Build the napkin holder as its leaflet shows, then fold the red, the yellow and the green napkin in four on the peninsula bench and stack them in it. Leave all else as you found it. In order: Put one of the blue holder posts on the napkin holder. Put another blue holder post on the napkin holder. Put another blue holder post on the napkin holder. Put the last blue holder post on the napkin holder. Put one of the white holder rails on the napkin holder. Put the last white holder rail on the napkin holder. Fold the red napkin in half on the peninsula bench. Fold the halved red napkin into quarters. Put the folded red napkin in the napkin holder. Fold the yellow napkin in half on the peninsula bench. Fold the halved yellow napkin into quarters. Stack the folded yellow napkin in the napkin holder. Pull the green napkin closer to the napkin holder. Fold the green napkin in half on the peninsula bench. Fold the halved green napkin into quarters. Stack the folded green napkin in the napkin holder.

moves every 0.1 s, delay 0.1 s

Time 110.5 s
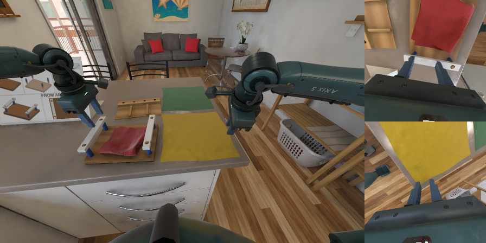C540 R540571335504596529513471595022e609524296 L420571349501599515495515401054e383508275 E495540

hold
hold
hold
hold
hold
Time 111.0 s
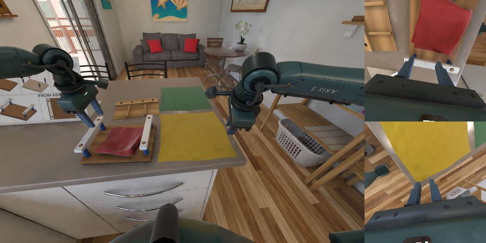C540 R540571335504596529513471595022e609524296 L420571349501599515495515401054e383508275 E495540

hold
hold
R501503505499499500516 L511500502499499500484
R502507510497498500500 L525501505498499500500
R502511514496497500500 L539501508497498500500
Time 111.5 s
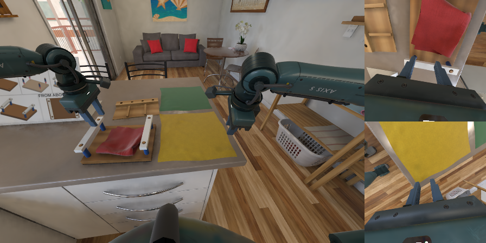C540 R540572337504596527512472595035e609525296 L425571350501599514496514401039e386508278 E495540

R502512517495497500500 L546501510497497500500
R503514520494496500500 L551501510497497500500
R504516522494496500500 L551501510496497500500e538495528
R504517523494495501500 L552501510496497500500e541496526
R503516524493495501500 L551501510497497500500e542499524
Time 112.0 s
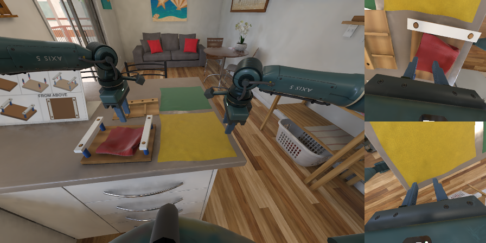C540 R542580347502598517505483598038e605528300 L451572355500600507501507400038e405505293 E495540

R503516524493495500500 L551502510497497499500
R503516523494496500500 L550502511497497499500
R504515522494496500500 L547510510496497500500
R504514521495496500500 L541519508497497500500
R503512518495496500500 L525533505
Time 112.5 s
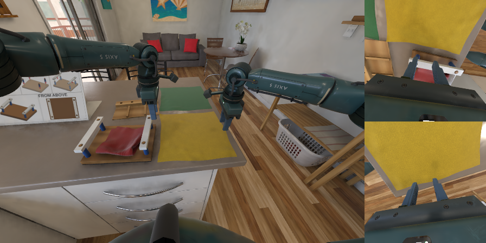C540 R544588359500600505497495600038e598532305 L476576359500600500507500400038e427511303 E495540

R502510514496497500500 L509541502
R501507511497498500500 L501536500
R501505508 L500524499
R501503504499499500500 L500511499500500500500
hold
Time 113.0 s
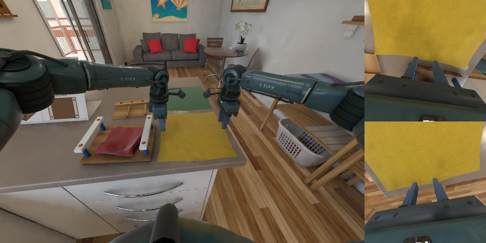C540 R545591365500600500493500600038e594534308 L479591360500600500507500400038e429518306 E495540

hold
L500500500
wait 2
R503508503500499500500 L500509501500499500500
R506516506 L500517502e503506501
R506520505500499500500 L500520502500499500500
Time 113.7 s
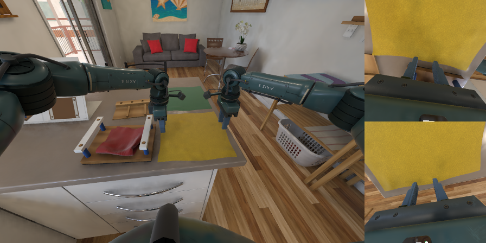C540 R546594366500600499492501600038e594536308 L479595360500600500508500400038e430520307 E495540

R503518503 L500517501
R501515500 L500515500
R500513500 L500512500
R500508500 L500507500
hold
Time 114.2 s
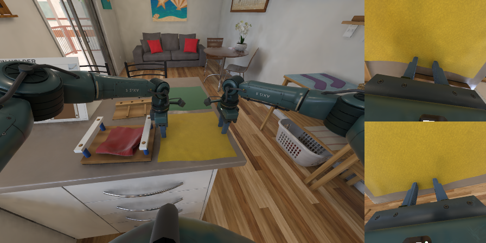C539 R547601367500600500491500600038e594539309 L479601361500600501509501400038e431523308 E495540

hold
R500504500500500500490 L500504500500500500490
R500503500500500500490 L500503500500500500490
R500504500500500500490 L500504500500500500490
R500504500500500500490 L499504500500500500490
R500504500500500500490 L499504500500500501490
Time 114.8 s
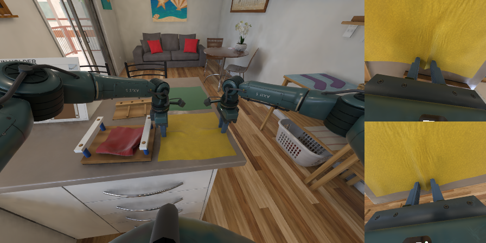C539 R547601367500600501491499600022e594538309 L479601361500600501509501400023e431523307 E495540

R501503501500500500491 L499503500500500501491
R501504501500500500491 L500504501500500500491
R500504500500500500495 L500504501500500500495
R500504500
R500503500 L499503500
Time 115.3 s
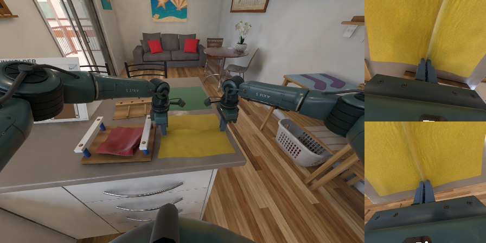C539 R547601367500600501491499600002e594538309 L479601361500600501509501400002e431523308 E495540

hold
hold
R500493504 L499492503
R499481508500499500500 L498481507
R497468513501499501500 L498468511501499500500
R496461514502499500500 L497461512502499500500
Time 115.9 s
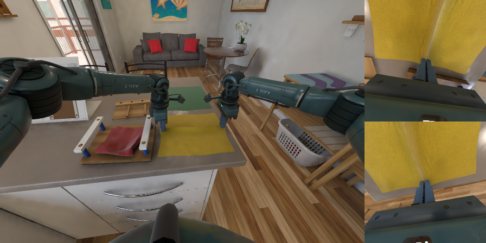C540 R546594369500600501490499600002e592536309 L478593363500600501510501400002e431520307 E495540

R497458515502499500500 L497458513502499500500
R497458516 L497459514502499500500
R497459516502499500500 L497459514
R496461515 L497461513502499501500
R497468512502499500500 L498468509502499501500
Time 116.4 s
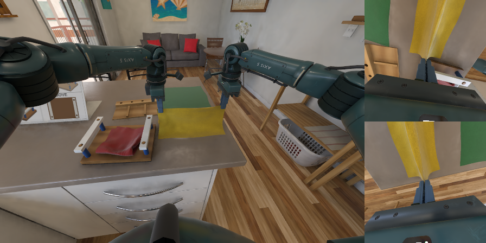C540 R545572377500600505489495599002e585526312 L477572370499600505511505401002e435513305 E495540

R499479505503499500500 L499479503503499500500
R501499491504500500500e517496492 L501498491504500500500e487486494
R503515477506500501500 L502515477505500501500
R505521467507500501500 L504522467506500501500
R505521463507500501500 L505521463507500501500
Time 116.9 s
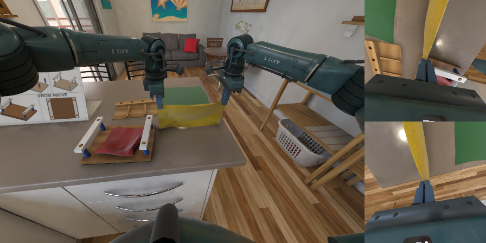C540 R545572371499599513488486598002e595526307 L477572363498599513512513402002e427506302 E495540

R504521462507500501500 L505520462507500501500
R504522462506500502500 L505521462507500500500
R505523464506500502500 L505524464507500500500
R504526466506500501500 L505526466506500501500e500490494
R504527468506500501500 L504527468506500501500e506492497
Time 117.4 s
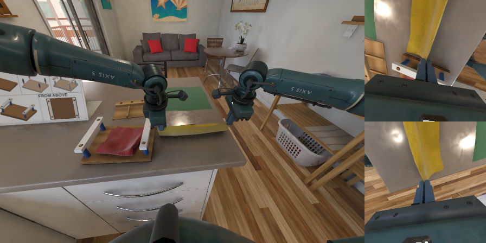C540 R547584352497596526489474596002e611531295 L480584344497597526512526404002e422500297 E495540

R504527470506500501500 L504526469506500501500e508494499
R503523473505500501500 L504524472505500500500e509496501
R502519476503500501500 L503520476503500500500e510498501
R502515481502500500500 L502515481502500500500
R502511486 L502510486
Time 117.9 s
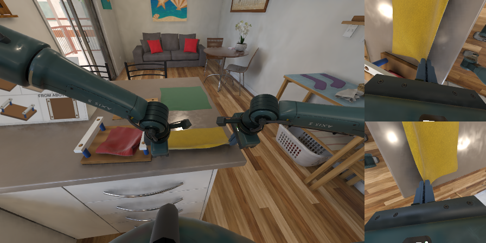C540 R549595338496594534489466593002e618536287 L481595330496594534511534407002e426497297 E495540

R501506492 L501505492501500500500
R500502497500499500500
hold
hold
R500500500500500500528 L500500500500500500528
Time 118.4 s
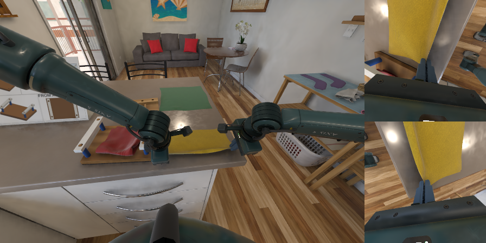C540 R549597336496594534488466593002e619537286 L482597328496594535511535407002e427498297 E495540

hold
hold
hold
hold
hold
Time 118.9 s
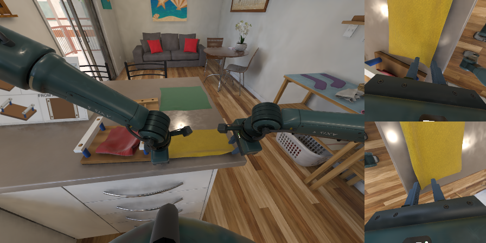C540 R549597336496594534488465593030e619537286 L482597328496594535511535407030e427498297 E495540

R500499500
R501490496 L501490496
R500479491500500500540 L501477491
R494478491499491498540e500489500 L501462493e495490491
R485484496497480496540e493489509 L499452500500500500524e487477481
R477493501496471494540e487492517 L489452508498500500500
